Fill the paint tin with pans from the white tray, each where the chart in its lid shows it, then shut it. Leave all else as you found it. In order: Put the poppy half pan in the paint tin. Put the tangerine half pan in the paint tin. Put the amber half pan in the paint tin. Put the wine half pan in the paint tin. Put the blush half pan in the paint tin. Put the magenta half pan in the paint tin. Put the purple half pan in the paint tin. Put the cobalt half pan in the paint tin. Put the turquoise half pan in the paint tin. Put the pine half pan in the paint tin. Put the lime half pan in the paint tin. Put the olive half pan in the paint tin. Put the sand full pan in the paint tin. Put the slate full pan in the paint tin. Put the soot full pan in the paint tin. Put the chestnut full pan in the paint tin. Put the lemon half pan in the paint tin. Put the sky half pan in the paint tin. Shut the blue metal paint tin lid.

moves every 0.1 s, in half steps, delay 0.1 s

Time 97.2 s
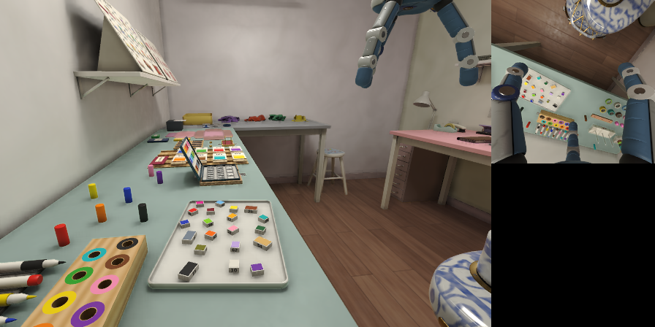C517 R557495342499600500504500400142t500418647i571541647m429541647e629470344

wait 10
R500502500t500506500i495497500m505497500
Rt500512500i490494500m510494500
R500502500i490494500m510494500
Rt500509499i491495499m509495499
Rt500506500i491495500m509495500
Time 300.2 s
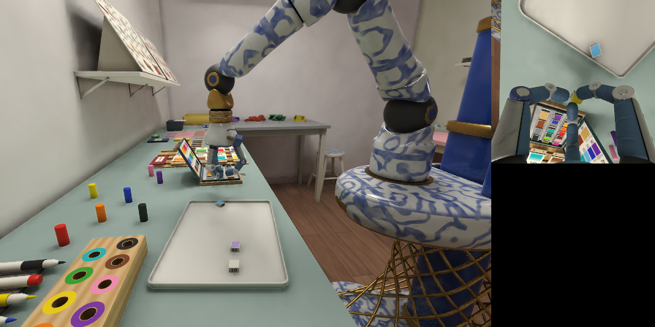C517 R481555410499600500400499493015t500485631i514506632m485507632e548453387

R462518589502486500500
R471522569502490502500
R481524546
R489522527500498502500
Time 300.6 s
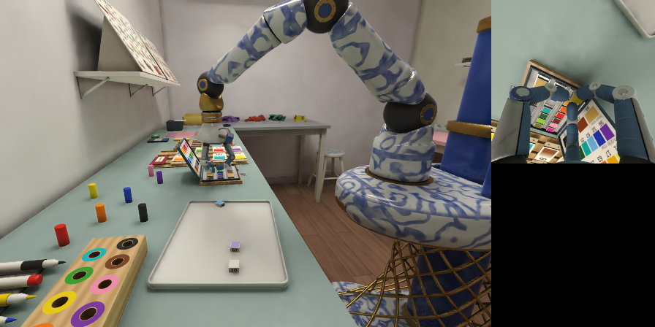C517 R474559426498600500401498486015t500485631i514506632m485507632e540460394

R495516512
R498512504
hold
hold
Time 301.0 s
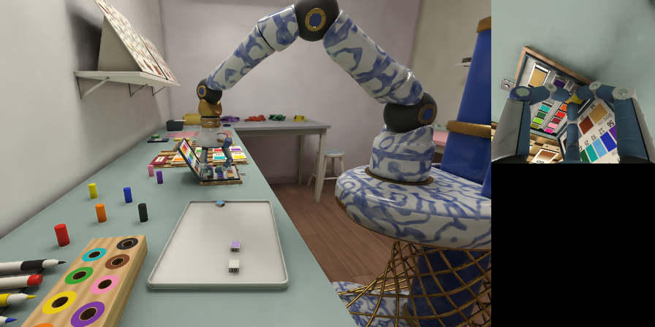C517 R473562427498600500401498485015t500485631i514506632m485507632e539461395

hold
hold
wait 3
R500502500500506498500
R502506500500516498500
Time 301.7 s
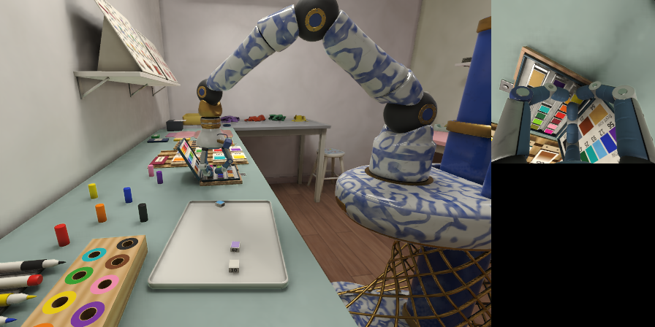C517 R473562427499600500401499489015t500485631i514506632m485507632e538462395

R502508500500518498500
R502508500
R500508500
R500510500
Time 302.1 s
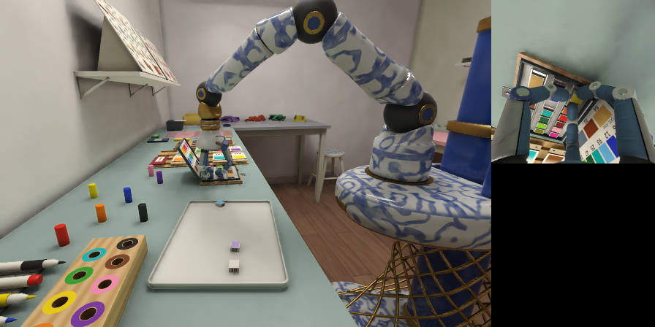C517 R474564427499600500400499495015t500485631i514506632m485507632e538463395

hold
R500502500
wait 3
Ri496500498m504499498
Rt500498501i499502499m501501499
Rt500496502i502504500m499502500
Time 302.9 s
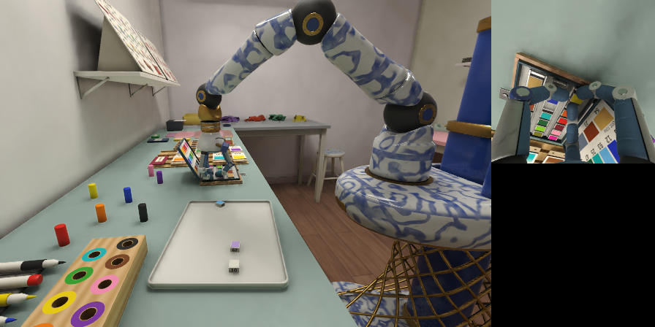C517 R474565427499600500400499495016t500485631i515506632m485507632e537463395

Rt500495502i503504501m498503501
Ri503503501
hold
R498496500
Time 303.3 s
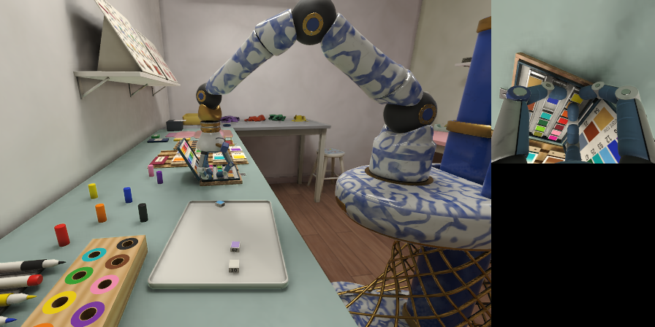C517 R474565427499600500400499495023t500480632i517510633m484510633e537463395

R494490501t500501500i499500500m500499500
R490490501t500506500i495497500m504497500
R490494501
R492498501i495497500m505498500
